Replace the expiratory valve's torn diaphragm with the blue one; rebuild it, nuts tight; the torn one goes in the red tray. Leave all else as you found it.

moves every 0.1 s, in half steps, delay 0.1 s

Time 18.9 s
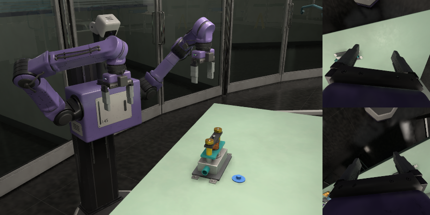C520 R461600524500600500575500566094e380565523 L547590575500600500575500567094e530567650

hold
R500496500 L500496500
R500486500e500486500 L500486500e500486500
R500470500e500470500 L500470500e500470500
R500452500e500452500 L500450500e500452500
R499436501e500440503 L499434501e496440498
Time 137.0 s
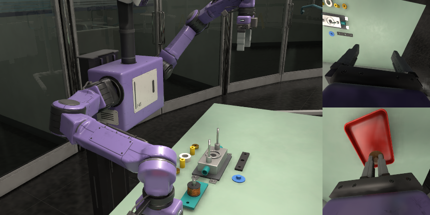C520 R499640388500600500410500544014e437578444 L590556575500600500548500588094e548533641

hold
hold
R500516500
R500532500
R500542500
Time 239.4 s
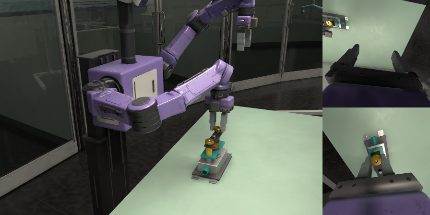C520 R554621510500600500586500449029e489583460 L590556575500600500548500588094e548533641

R500500500500628500500
R500500500500652500500e487444498
R500500500500660500500
R500500500500664500500e489446502
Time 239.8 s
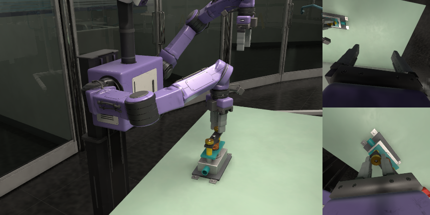C520 R554621510500600500545500411029e488578460 L590556575500600500548500588094e548533641

R500500500500664500500
R499500499500664500500
R499500499500664500500e490440512
R499500499500664500500
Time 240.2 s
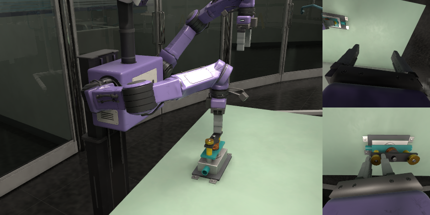C520 R554621511500600500464500407029e486570461 L590556575500600500548500588094e548533641

R499500499501664501500e491444517
R499500499501664501500
R499500499501666501500e491444522
R499500499500666503500
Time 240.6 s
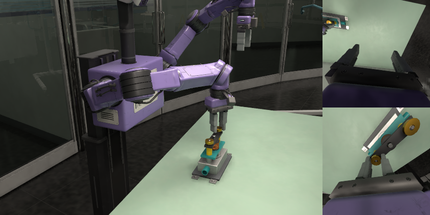C520 R554621511500600500407500464029e485561463 L590556575500600500548500588094e548533641

R499500499499666501500e492442529
R499500499499664501500
R499500499499664501500
R499500499500664503500e492440544
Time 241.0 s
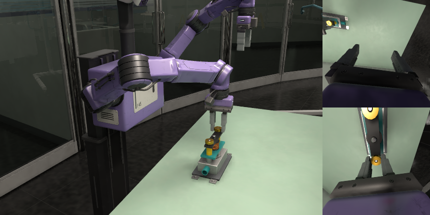C520 R554621511500600500411500546029e483552467 L590556575500600500548500588094e548533641

R499500499501664501500
R499500499501664501500e491444549
R499500499500664500500
R497500500500664500500e492444559
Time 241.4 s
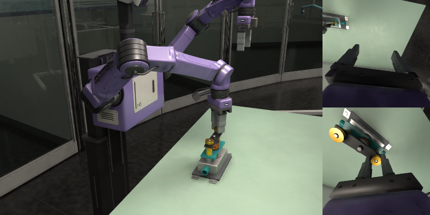C520 R554621511500600500474500597029e482543473 L590556575500600500548500588094e548533641

R497500500499666501500
R497502500499666501500e495450568
R497502500501666501500
R497502500500664500500
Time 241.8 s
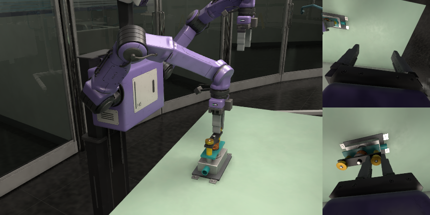C520 R554621510500600500555500584029e481535483 L590556575500600500548500588094e548533641

R497502500500664500500e497460582
R497502500499664501500
R497502500499664501500
R499502499499656501500e500478585
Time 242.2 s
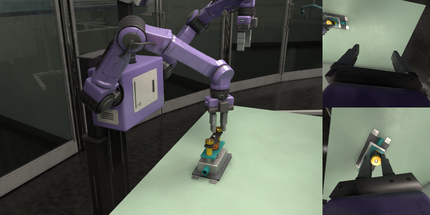C520 R554621510500600500599500515029e480528494 L590556575500600500548500588094e548533641

R499502499500618500500
hold
hold
hold
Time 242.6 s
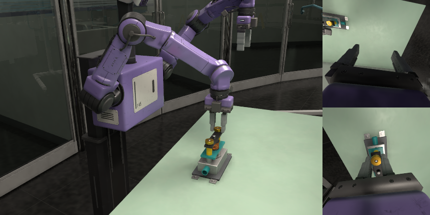C520 R554621510500600500590500457029e480526505 L590556576500600500548500588094e548533641

hold
hold
R499500499499454501510
R499500499499408501508
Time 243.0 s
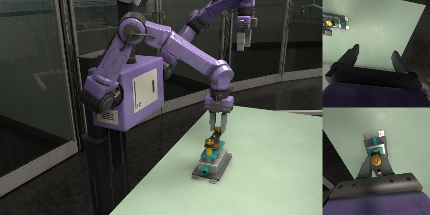C520 R554621510500600500589500455029e480526505 L590556576500600500548500588094e548533641

R500500500500366500500e501520428
R500500500500346500500
R500500500500340500500
R500500500500336500500e504538414
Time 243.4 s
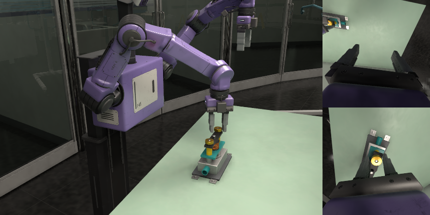C520 R554621510500600500599500516037e480528498 L590556575500600500548500588094e548533641

R500498500500336500500
R500498500500336500500e505550415
R501498499500336500500
R500500500500336500500
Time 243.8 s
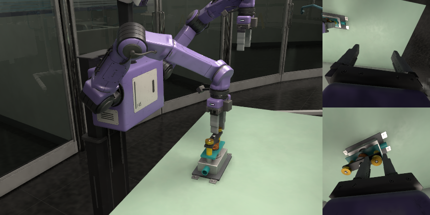C520 R554621511500600500554500584037e481533485 L590556575500600500548500588094e548533641

R501500499500336500500e508558435
R500500500500336500500
R500500500500336500500e509562442
R500500500500336500500
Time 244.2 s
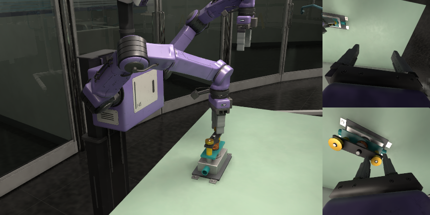C520 R554621511500600500473500596037e482541475 L590556575500600500548500588094e548533641

R500500500500336500500e511564454
R500500500500338500500
R500500500500338500500
R500500500500336500500e510564466
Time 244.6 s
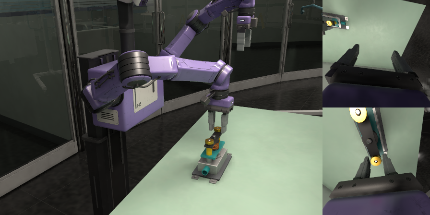C520 R554621511500600500407500536037e483552467 L590556575500600500548500588094e548533641

R501500499500336500500
R500500500500336500500
R501500499500336500500e509562478
R500500500500336500500
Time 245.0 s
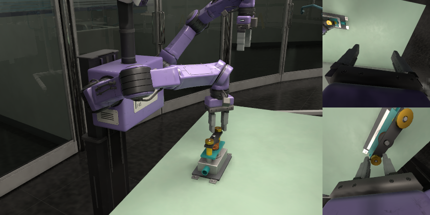C520 R554621510500600500407500464037e485559464 L590556575500600500548500588094e548533641

R500500500500336500500
R499500499501336499500e510564485
R499500499501336499500
R499500499501336499500
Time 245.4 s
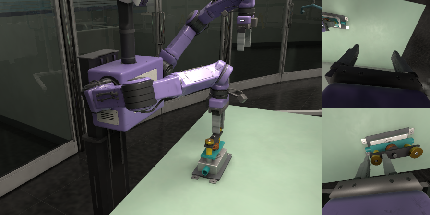C520 R554621511500600500464500407037e486568461 L590556575500600500548500588094e548533641

R500500500500336500500e511562495
R500500500500336500500
R501500501500336500500
R500500500500344500500e510558502
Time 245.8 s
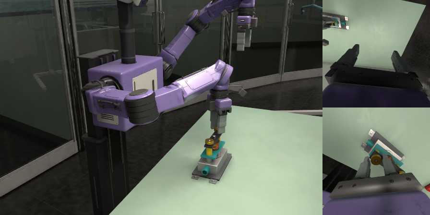C520 R554621510500600500546500411037e488577460 L590556575500600500548500588094e548533641

R500500500500382500500
R500500500500436500486
R500500500500514500500
R500500500500580500500e496474498
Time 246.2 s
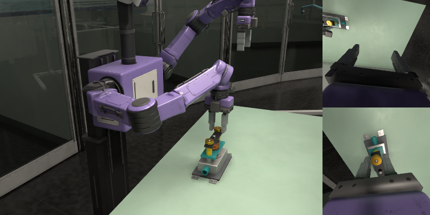C520 R554621510500600500587500451029e489584460 L590556575500600500548500588094e548533640

R500500500500628500500
R500500500500652500500
R500500500500660500500e490444501
R500500500500664500500
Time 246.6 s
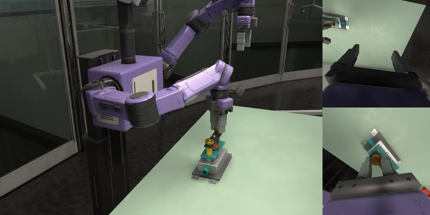C520 R554621510500600500545500411029e488579460 L590556575500600500548500588094e548533641

R500500500500664500500
R500500500500664500500e490440510
R500500500499664501500
R500500500499664501500e491444514
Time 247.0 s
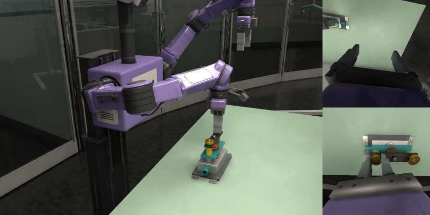C520 R554621511500600500464500407029e486570461 L590556575500600500548500588094e548533641

R499500499500664500500
R499500499500664500500
R499500499500664500500e491442522
R499500499501666501500
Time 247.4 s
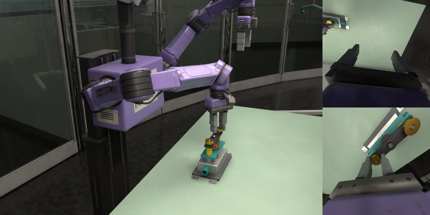C520 R554621511500600500407500464029e485561463 L590556575500600500548500588094e548533641

R499500499501666501500
R499500499501666501500e490440534
R499500499500664503500
R499500499500664503500e492442541
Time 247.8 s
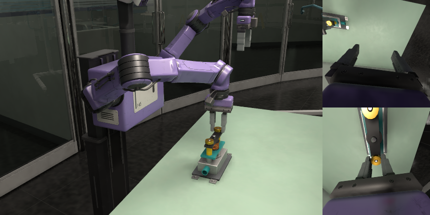C520 R554621511501600500411500546029e483552467 L590556575500600500548500588094e548533641

R499500499500664503500
R499500499499664501500e491442549
R497500500499664501500
R497500500499664501500e492446559
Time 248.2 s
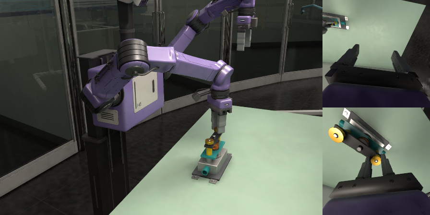C520 R554621511500600500474500597029e482543473 L590556575500600500548500588094e548533641

R497502500499664501500
R497502500500666500500
R497502500500666500500e495450573
R497502500500666500500
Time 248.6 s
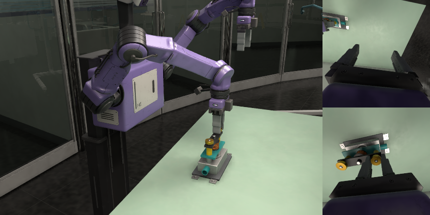C520 R554621510500600500563500577029e481533485 L590556575500600500548500588094e548533640

R497502500499664501500
R497502500500664503500e499466583
R497502500499664501500
R497502500499656501500
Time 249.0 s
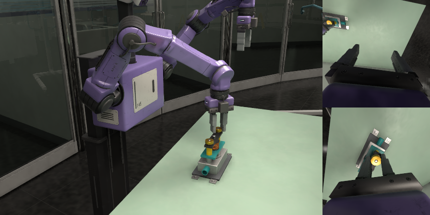C520 R554621510500600500599500515029e480529494 L590556575500600500548500588094e548533641

R499502499499618501500
hold
hold
R499500499500512500500
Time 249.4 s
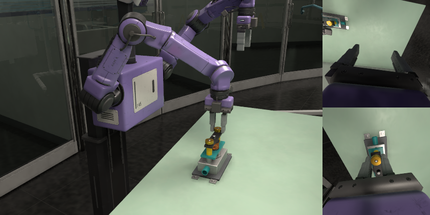C520 R554621510500600500590500456029e480526506 L590556576500600500548500588094e548533641

hold
hold
hold
R500500500500454500510e500506467
R499500501500406500508
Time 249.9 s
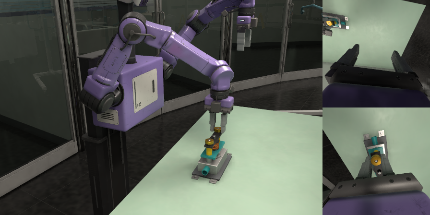C520 R554621510500600500589500454029e480526506 L590556576500600500548500588094e548533641

R499500501500364500500
R500500500500346500500e501528414
R500500500500338500500
R501500499500336500500
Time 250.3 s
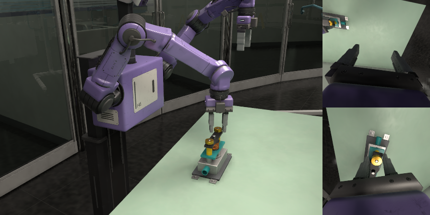C520 R554622510500600500600500506037e480528497 L590556575500600500548500588094e548533641

R501500499500336500500e504544417
R501500499500336500500
R500498500500336500500
R500498500500336500500e506556428
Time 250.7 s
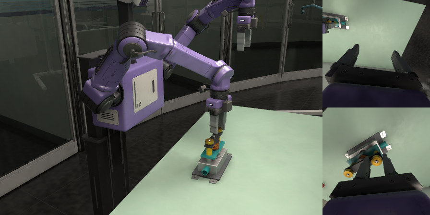C520 R554622511500600500562500578037e481534485 L590556575500600500548500588094e548533641

R500498500500338500500
R500500500500338500500
R501500499500338500500e507562444
R501500499500336500500
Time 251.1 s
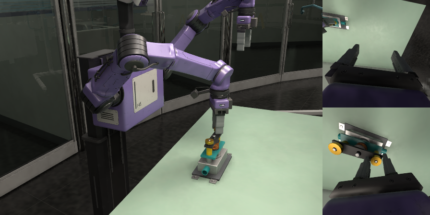C520 R554621511500600500484500599037e482542475 L590556575500600500548500588094e548533641

R500500500500336500500
R500500500500336500500e508562459
R499500499500336500500
R500500500500336500500
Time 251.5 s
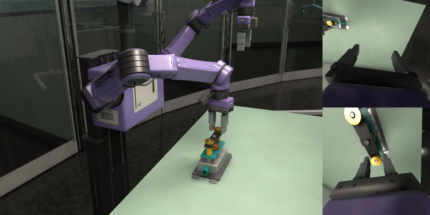C520 R554621510500600500416500554037e483550468 L590556575500600500548500588094e548533641

R500500497500336500500e508560471
R500500500500336500500
R500500500501336499500e509566475
R500500500501336499500
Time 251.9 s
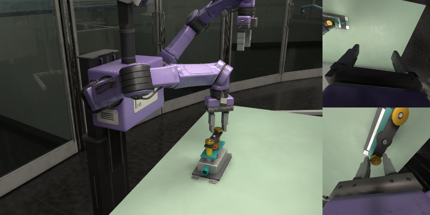C520 R554621510500600500403500474037e485559464 L590556575500600500548500588094e548533641

R500500500500336500500e510566482
R500500500500336500500
R500500500500336500500
R500500500500336500500e509558492
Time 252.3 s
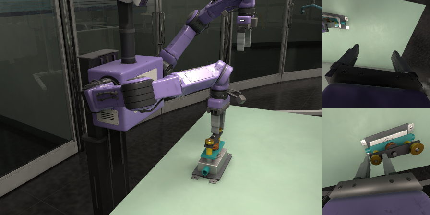C520 R554621510500600500455500411037e486568461 L590556575500600500548500588094e548533641

R500500500500336500500
R500500500500336500500e510564496
R500500500500336500500
R500500500501344499500
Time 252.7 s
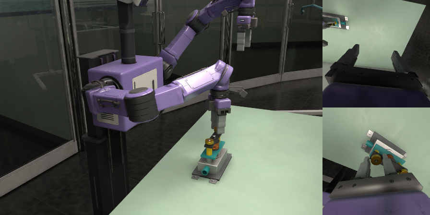C520 R554621511500600500536500407037e488577460 L590556575500600500548500588094e548533641

R500500500501382499500
R499500499500436500486e503528500
R499500499500512500500
R500502500500580500500
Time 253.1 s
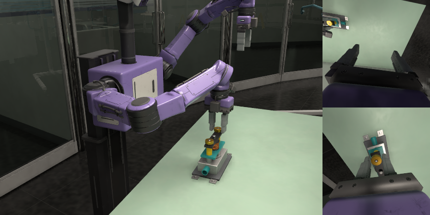C520 R554621510500600500586500449029e489584460 L590556575500600500548500588094e548533641

R500502500500628500500e493456498
R500502500500652500500
R500502500500662500500
R500502500500664500500e490442504
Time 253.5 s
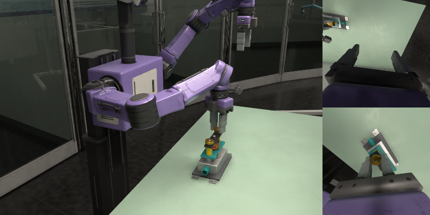C520 R554621510500600500545500411029e488577460 L590556575500600500548500588094e548533641

R499502499501664501500
R499502499501664501500
R499502499501664501500e488440511
R499502499500664503500e491442514
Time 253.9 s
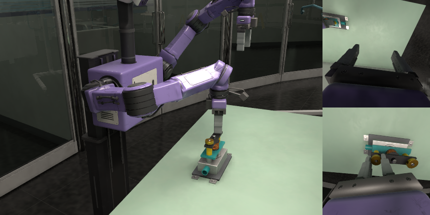C520 R554621510501600500474500403029e486570460 L590556575500600500548500588094e548533641

R499502499500666503500
R499502499500666503500e492442521
R499502499499666501500
R499502499499664501500e491442525
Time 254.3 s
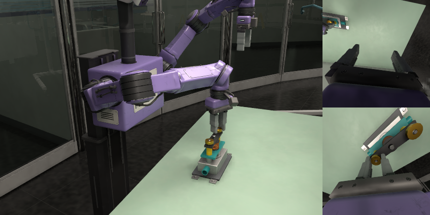C520 R554622511500600501411500455029e485561463 L590556575500600500548500588094e548533641

R499502499499664501500
R499502499499664501500e492442532
R499502499501664501500
R499502499500664503500e492442541
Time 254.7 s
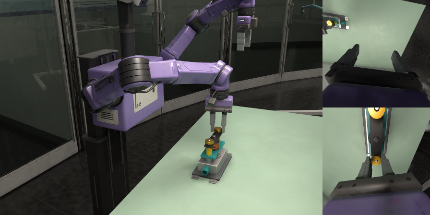C520 R554622511500600500407500536029e483553467 L590556575500600500548500588094e548533641

R499502499501664501500
R499502499499664501500e493442551
R499500499499666501500
R499500499499666501500e492444559
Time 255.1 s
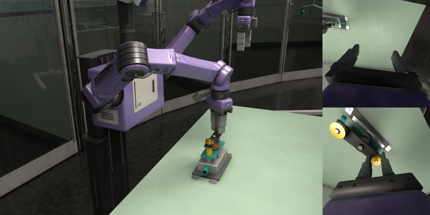C520 R554622510500600501464500593028e482544473 L590556575500600500548500588094e548533641

R499500499499666501500
R499500499500664500500
R499500499500664500500e495450573
R499500499500664500500
